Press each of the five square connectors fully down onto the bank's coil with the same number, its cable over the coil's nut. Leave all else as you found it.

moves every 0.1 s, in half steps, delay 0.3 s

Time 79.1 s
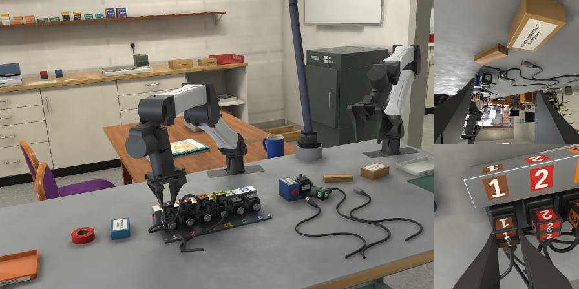C517 R458623515513597481594494534027 L616613601449570450565493425075

R499470496492500503500
R497464494490500504500
R501480496494500503500
R498496500500500502500
R498500500
hold
hold
R498500500500500500517
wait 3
R500496500
R502478498494500503500
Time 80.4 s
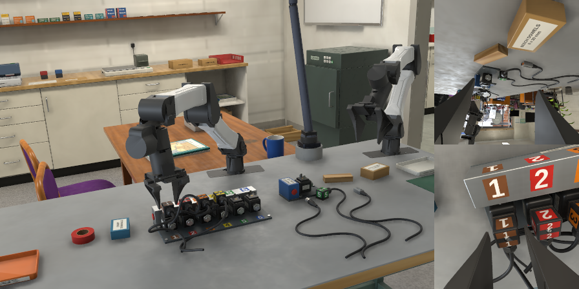C517 R458622515513597480594494534044 L616613601449570450565493425075

R503456493489498506500
R500416490480498512500
R504386489472498515500
R514376489470494515500
R530388489474488515500
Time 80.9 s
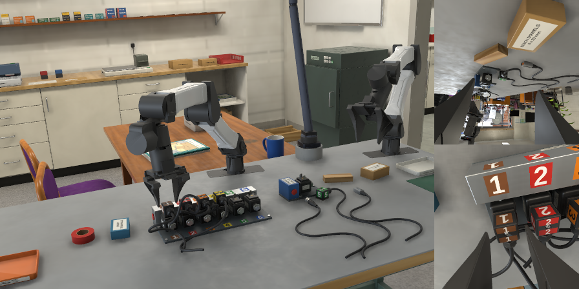C517 R459619515512597477594497534044 L616613601449570450565493425075

R552422483482478513500
R575456479490470512500
R602484478498462511500
R621504481504456510503
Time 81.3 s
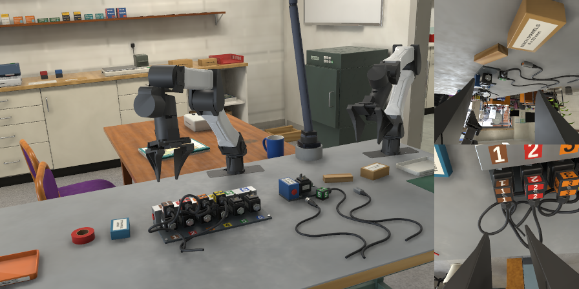C517 R462601513506593463592509538044 L616613601449570450565493425075

R628516488506452509500
R629522494504452510500
R626522502504452510500
R626520510504452511500
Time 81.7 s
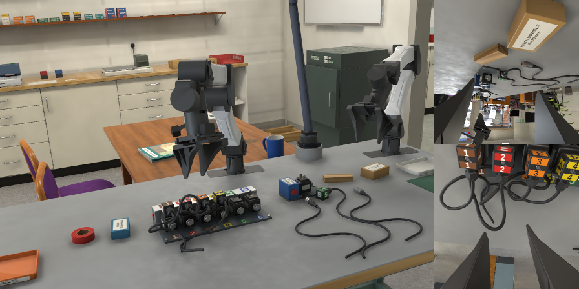C517 R482601508511593466579513560047 L616613601449570450565493425075

R621518519504452511500
R618518526502450510503
R618518534502450510500
R619520540502450510500
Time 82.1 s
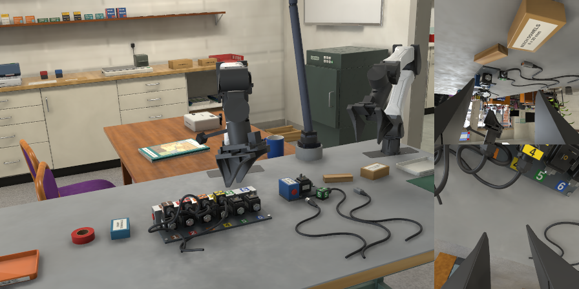C517 R506607508515596475556513582047 L616613601449570450565493425075

R620522548502450512500
R615522555502450510500
R606524563502450510500
R597524566502450510500
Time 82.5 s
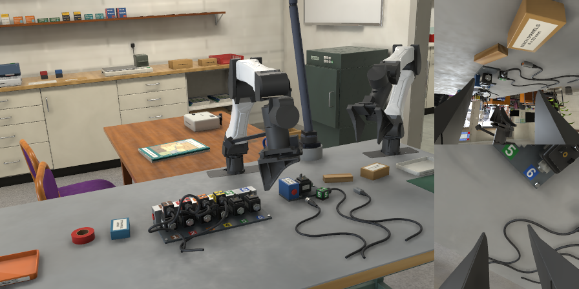C517 R529613515517597484527511596050 L616613601449570450565493425075

R592522573500450510500
R589520578500450510503
R584520583500450510500
R575522582500450510500
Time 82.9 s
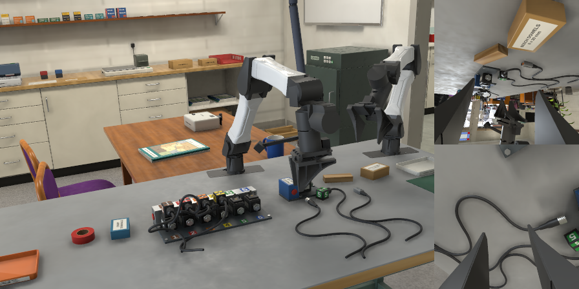C517 R551620528514599493491508599050 L616613601449570450565493425075

R562520578497454509500
R549516571497460507500
R537510559497466507500
R528506546499474504500
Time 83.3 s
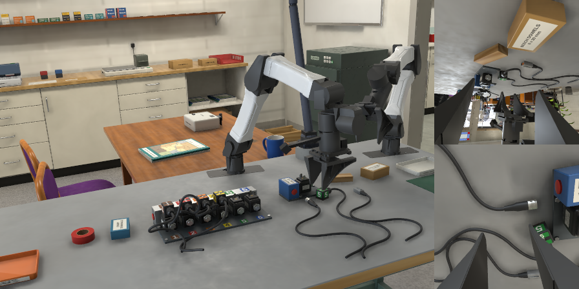C517 R565625542510600498463505593053 L616613601449570450565493425075

R520504531498480502500
R512500520496486503500
R506496511496492501500
hold
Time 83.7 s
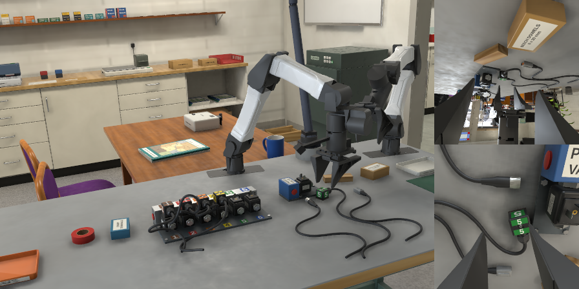C517 R572628552506600501446502584053 L616613601449570450565493425075

hold
hold
R499500508497500496500
R495510517499500496495
R493524519
